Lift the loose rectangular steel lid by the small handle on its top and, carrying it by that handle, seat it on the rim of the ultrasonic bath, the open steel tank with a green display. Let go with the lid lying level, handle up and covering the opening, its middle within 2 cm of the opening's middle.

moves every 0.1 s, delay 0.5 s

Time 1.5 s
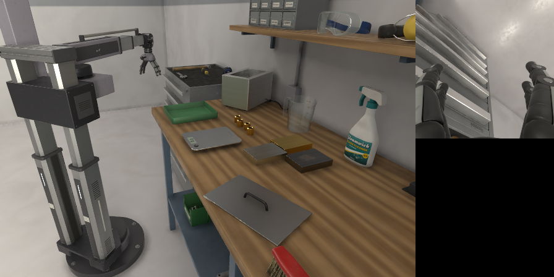C526 R391610762500600500409500541126t518426647i518574647m482574647r482426647e384548738

hold
R506500489499502499500t500506500i500494500m500494500r500506500
R516500473497504497500t500512500i500489500m500489500r500511500
R527499453495507495500t500511500i500489500m500489500r500511500
R535499439494509493500t500509499i500489499m500489499r500510499
R541498430493511492500t500506500i500489500m500489500r500511500
R542497429493510491500t500505500i500489500m500489500r500511500
R541496429492510491500t500505500i500488500m500488500r500512500
R542495428492510490500t500507500i500489500m500489500r500511500
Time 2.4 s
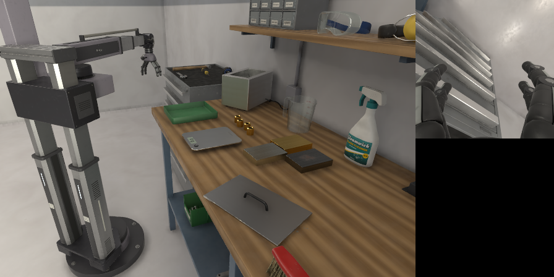C526 R397609752504600496411505545111t518437647i518564647m482564647r482436647e387548731

R542493429493511489500t500508500i500489500m500489500r500511500
R541492430493510489500t500508500i500488500m500488500r500512500
R541491430492510489500t500509500i500488500m500488500r500512500
R542490430493510488500t500509500i500488500m500488500r500512500
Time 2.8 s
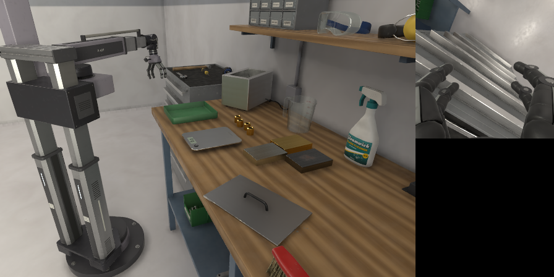C526 R414608723514598486420520557091t518444647i518551647m482551647r482449647e396548709

R542489430493509487500t500509500i500488500m500488500r500512500
R542487430493509487500t500510500i500488500m500488500r500512500
R541486431494509487500t500512500i500488500m500488500r500512500
R542485430494509487500t500512500i500494500m500494500r500506500
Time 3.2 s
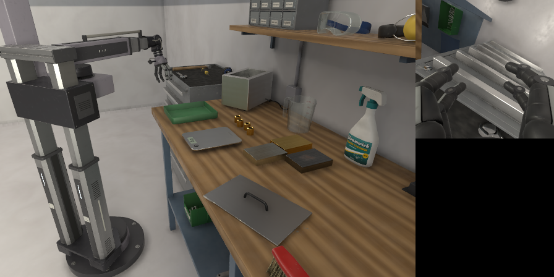C526 R432605693525593473433536565067t518454647i518537647m482537647r482463647e404548688

R541484430494509486500t500512500i500495500m500495500r500505500
R541483430494508486500t500503499i500497499m500497499r500503499
R541482429495508485500t500510497i500482494m500482494r500518494
R541481429496508485500t500503500i500499500m500499500r500501500
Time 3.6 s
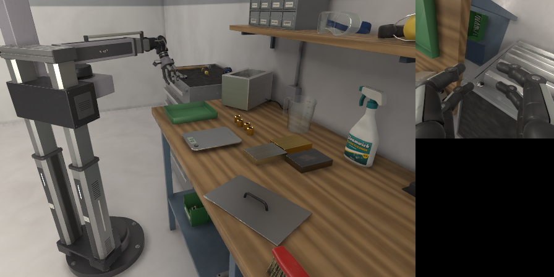C526 R449601664536585462450552569041t518466647i518523647m482523647r482476647e411548668

R540481430496508485500t500503501
R540481430496508485500t500500501i500506502m500506502r500494502
R540480429497508485500t500502500i500504501m500504501r500496501
R538480429498507485500t500502500
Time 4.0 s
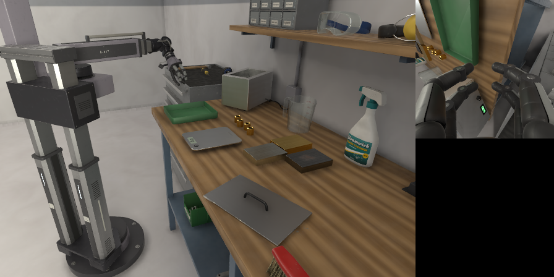C526 R466594634545575451469564570024t518476646i518516646m482516646r482484646e419548648

R535481428498507485500
R533481425499507485500
R529482423500506485500
R524483422501506485500
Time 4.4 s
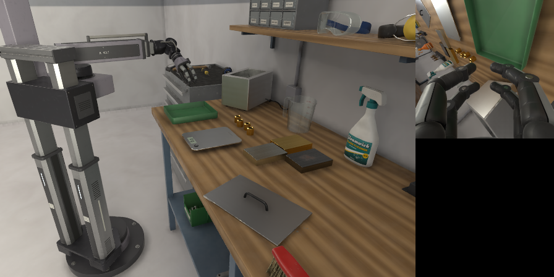C526 R481587608552564443488571570021t518480646i518517646m482517646r482483646e425548634

R520485421502506485500
R519487421503506486500
R518490419505506487500
R518493419506506488500
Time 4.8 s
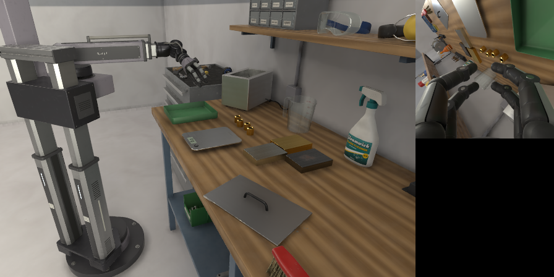C526 R496579573558551437513572569021t518481646i518518647m482518647r482482647e436548607

R517496419507506489500
R517498419508506490500
R516499419509506490500
R517499417509507489500
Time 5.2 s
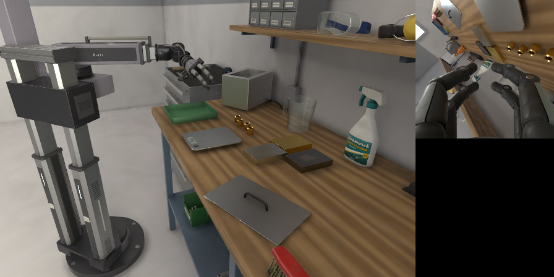C526 R503574540562543434532564570021t518481646i518518647m482518647r482482647e440548582

R516499417509507490500
R516499418509506490500
R516499418509506490500
R516499416509506490500
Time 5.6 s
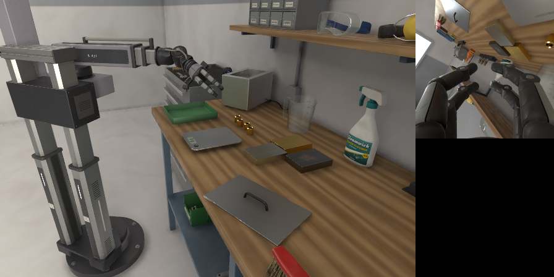C526 R510573507562541433546550574021t518481646i518518647m482518647r482482647e447548554

R516500418509506490500
R515499418509506490500
R515499419509506490500
R515499418509506490500
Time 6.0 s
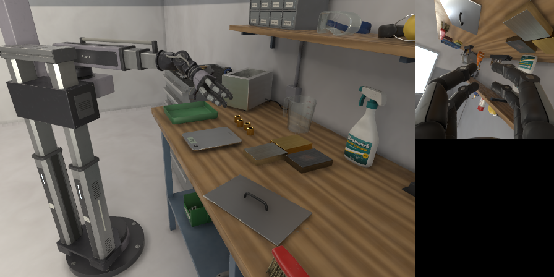C526 R516573472562541433559532574021t518481646i518518647m482518647r482482647e456548525

R513500429507506492500
R510500446505505494500
R506499467503503496500
R502499485
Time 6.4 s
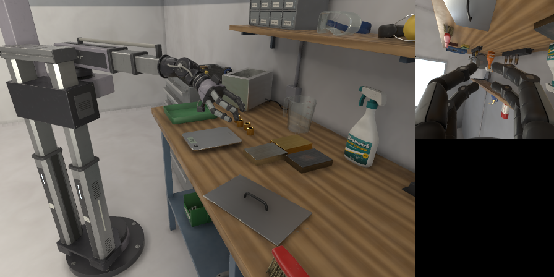C526 R523573438562541433568513572021t518481646i518518647m482518647r482482647e464548494

hold
R500500501500500500500
hold
hold
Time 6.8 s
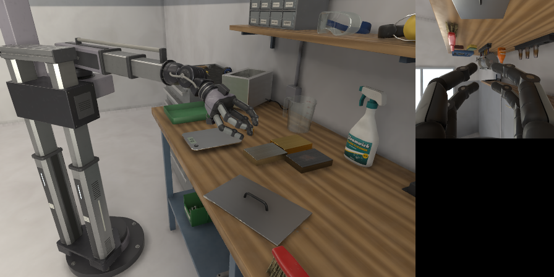C526 R527573414562541433574500568021t518481646i518518647m482518647r482482647e470548472

R500502501
R500507501e500507500
R500514500e500514500
R500521500e500519499
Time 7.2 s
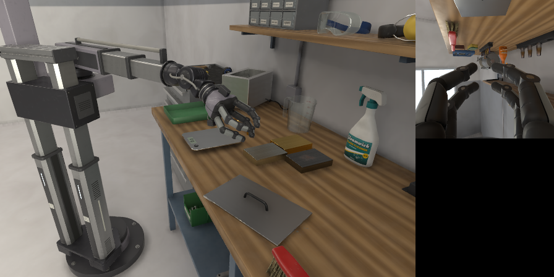C526 R527573414562541433574500568021t518481646i518518647m482518647r482482647e470548471

R500527500e501523499
R500531500e501524498
R500530500e501523498
R500526500e500523499
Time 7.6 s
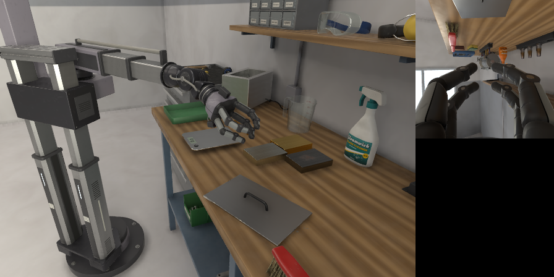C526 R527575414562541433574500568021t518481646i518518647m482518647r482482647e470549472

R500526500e500523500
R500526500e500523500
R500526500e500523500
R500526500e500523500
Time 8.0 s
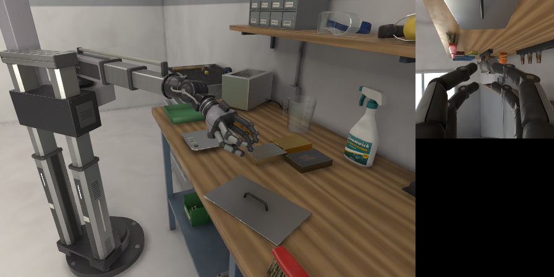C526 R527587414561542433574500568021t518481646i518518647m482518647r482482647e470561471

R500527500e500523499
R500524500e500523500
R500519500e499523501
R500512500e499515501
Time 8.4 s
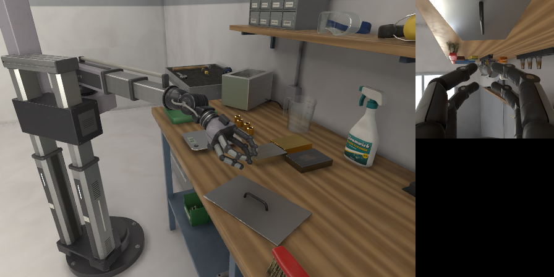C526 R527597414561542433574500568021t518481646i518518647m482518647r482482647e470571471

hold
hold
hold
hold
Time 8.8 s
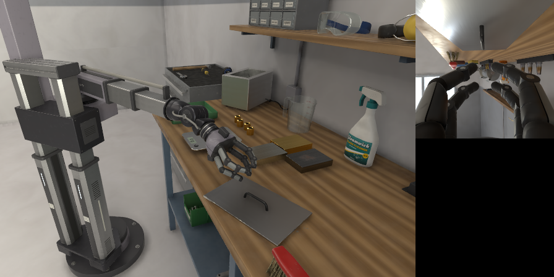C526 R527606414562541433574500568021t518481646i518518647m482518647r482482647e470581471

R505506494503500502500
R510512488505500504500
R514516482506500506500
R514517482507499506500
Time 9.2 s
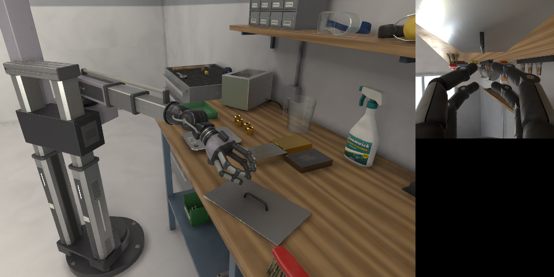C526 R527607414562541433574500568021t518481646i518518647m482518647r482482647e470582472

R512514485506499506500
R510512488505500505500
R507508492504500503500
R505505494503500502500
R503503497
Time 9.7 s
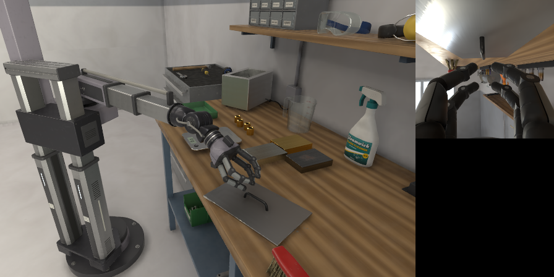C526 R531612409559549436574500568021t518481646i518518647m482518647r482482647e477582463

hold
hold
hold
Rt500505500i500495500m500495500r500505500
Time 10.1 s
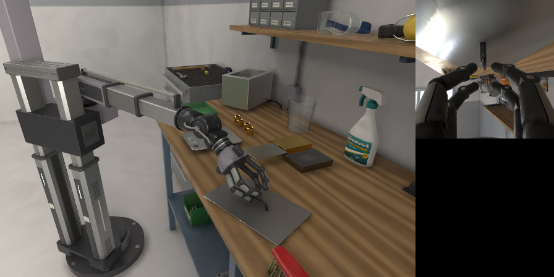C526 R535617404557556440573499568021t518481646i518518647m482518647r482482647e481582458

hold
Rt500505500i500495500m500495500r500505500
Rt500505500i500495500m500495500r500505500
Rt500505500i500495500m500495500r500505500
Rt500505500i500495500m500495500r500505500
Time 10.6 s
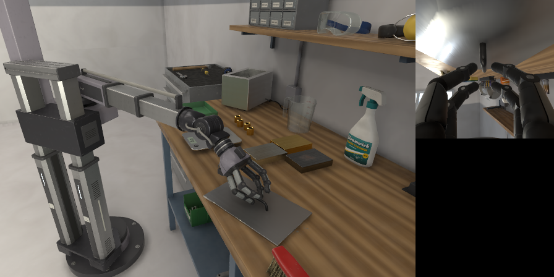C526 R535617404556557440573500568020t518482646i518518647m482518647r482482647e482582457

Rt500499500i500495500m500495500r500505500
Ri500500499m500495500r500505500
R500500500t500504499i500496498m500497499r500503499
Rt500509497i500490496m500493496r500507496
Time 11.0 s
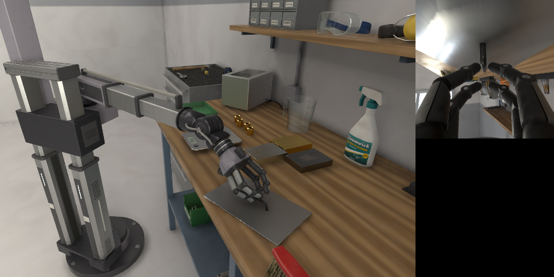C526 R535617404556557440573500568008t518488647i518512647m482512647r482488647e482582457

Rt500512495i500485493m500488493r500512493
Rt500511495i500483492m500487493r500513493
Rt500511495
hold
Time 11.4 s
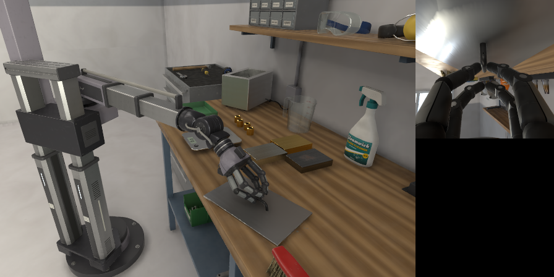C526 R535617404556557440573499568006t518488647i518510647m482507647r482493647e482582457

hold
R500498500
R500495500e500495500
R500489500e500489500
R500483501e500483500
R499478501e499479501
R499474500e499478502
R500469500e498476502
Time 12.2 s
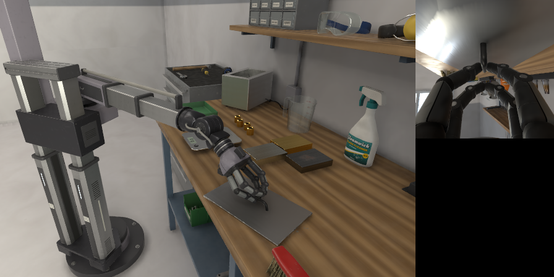C526 R535617404556557440573500568003t519491647i518509646m482505645r482494645e482581457

R500470500e499477502
R500473500e499477501
R500473500e500477500
R500473500e500477501
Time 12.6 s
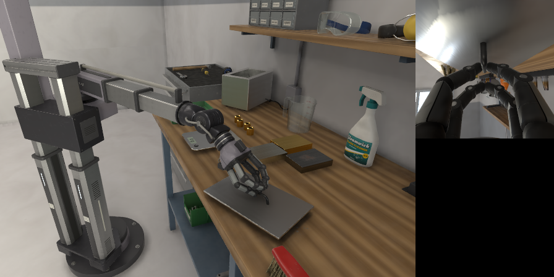C526 R535610404556557440573500568003t519491647i518509646m482505645r482494645e482573458

R499474501e500477501
R499474500e500476500
R500473500e500477500
R500473500e500477500
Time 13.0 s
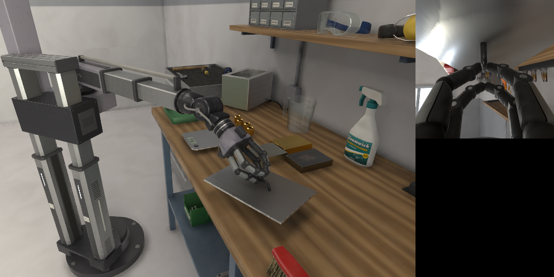C526 R535599404557555439573499568003t519491647i518509646m482505645r482494645e481563458

R500474500e500477501
R500474500e500477500
R500474500e500477500
R500473500e500477501
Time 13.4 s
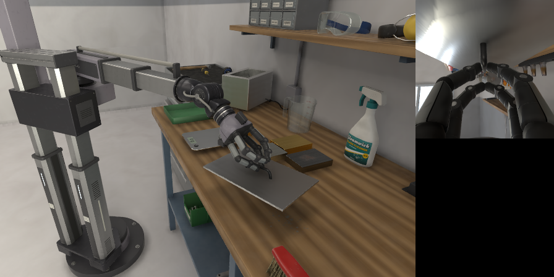C526 R535589404557555439573500568003t519491647i518509646m482505645r482494645e481553458

R500473500e500477501
R500475501e500477500
R499479501e501477499
R499484500e501482499
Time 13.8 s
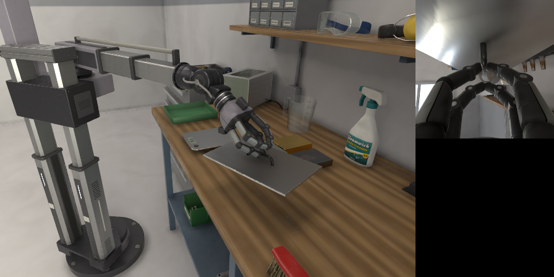C526 R535580404557555439573500568003t519491647i518509646m482505645r482494645e481546458

R500491500e501490499
R500498500
hold
hold
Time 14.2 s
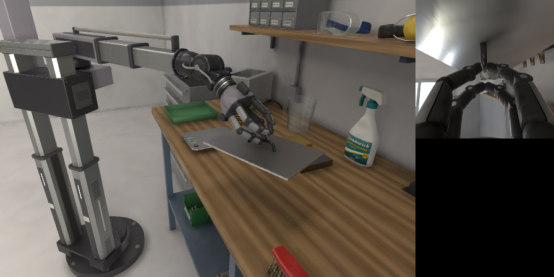C526 R535570404557556439573500568003t519491647i518509646m482505645r482494645e482536458

hold
R501500507
R502500515500499500500
R502500526500498500500
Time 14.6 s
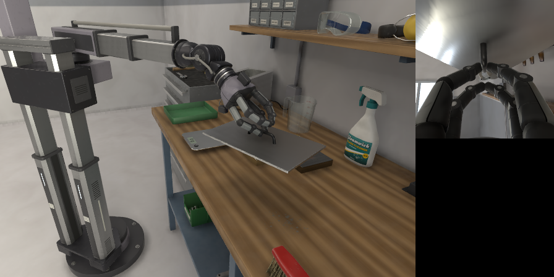C526 R535566404556557440573500568003t519491647i518509646m482505645r482494645e482531457

R503500534500497500500
R504500544500496500500
R505500553500494500500
R505500557500492500500
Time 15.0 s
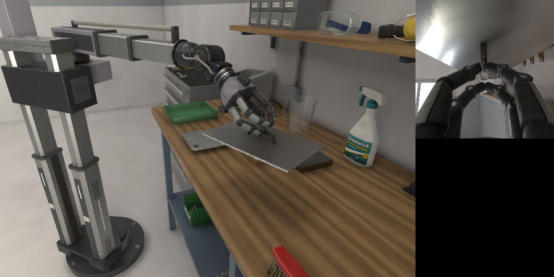C526 R536566406556557440573499568003t519491647i518509646m482505645r482494645e482531460

R506500557500491500500
R506500555500490500500
R506500557500489500500
R505500556500489500500
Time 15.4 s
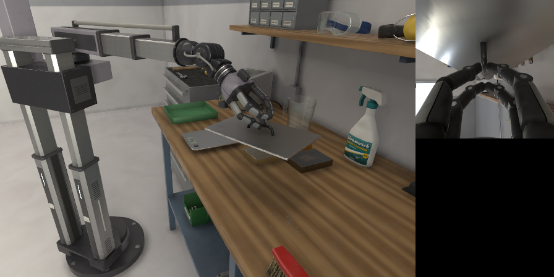C526 R537566421559557443570500572003t519491647i518509646m482505645r482494645e481531474

R505500556500488500500
R506500556500487500500
R506500555500486500500
R506500556501485500500
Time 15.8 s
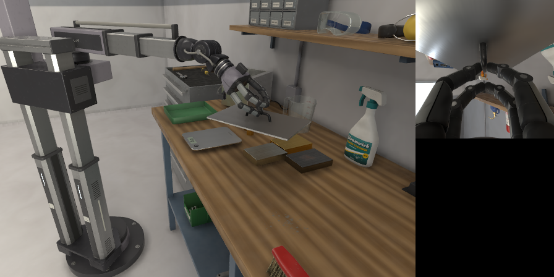C526 R540566445566557451560500580003t519491647i518509646m482505645r482494645e478531491

R505500555501485500500
R505500556500485500500
R505500555500484500500
R506500556500483500500
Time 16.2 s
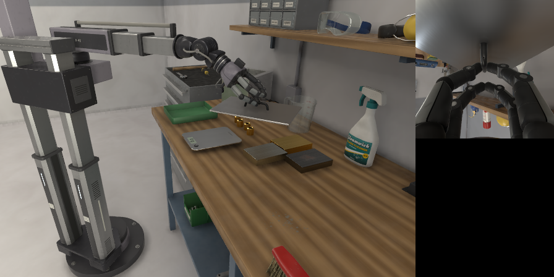C526 R542566469573557463545500589003t519491647i518509646m482505645r482494645e475531506

R506500555501484500500
R506500556501483500500
R506500556500483500500
R506499556500483500500
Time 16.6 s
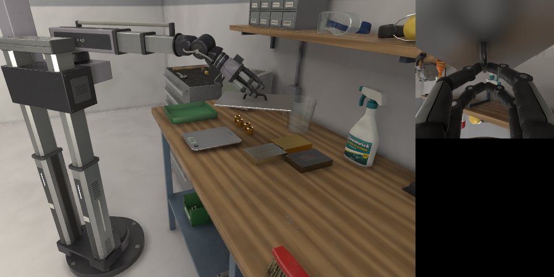C526 R545566492579557479525500597003t519491647i518509646m482505645r482494645e474531518

R506500556500483500500
R506500555501484500500
R506500555501484500500
R505500554500484500500
